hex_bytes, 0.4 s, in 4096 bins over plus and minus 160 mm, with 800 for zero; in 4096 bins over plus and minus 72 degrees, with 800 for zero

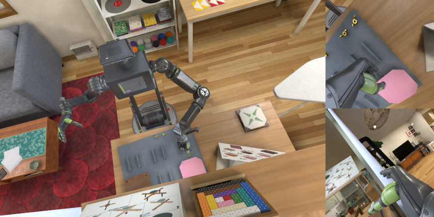R -671 1015 330, 79 8 -61, -56 -32 -77, 96, tips 15 -12 123, 21 106 124, 4 106 125, -13 107 122, -28 104 102. L -8 1306 240, 19 52 -83, 10 -86 -51, 8, tips 15 -31 124, 15 -64 126, 6 -43 74, -10 -40 66, -21 -39 59. Base. Camera 2226, -12 91 40, 99 14 0

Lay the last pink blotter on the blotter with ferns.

8008008008008008000008008008008008008008008008008008008008008008007F77119277F17F680CE9A800800800800800800800800800800800800800800800800800800
